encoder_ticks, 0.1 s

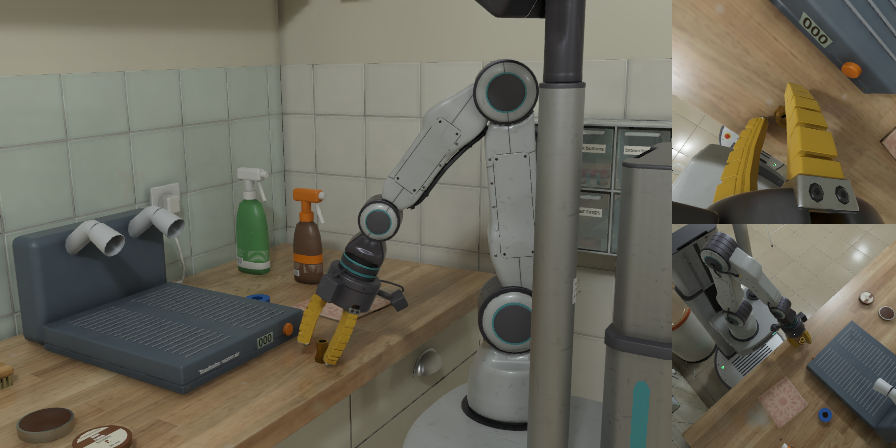R joints -25 -3 146 12 -30, 335 127 20, 37 17 -91, 78 -59 21, 45. Torso joints 380. Camera -348 1066 492, 56 -80 -22, -82 -56 -2
1768,2019,3712,2188,1703,45,380

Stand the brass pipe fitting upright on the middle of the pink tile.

1769,2028,3717,2174,1702,44,380
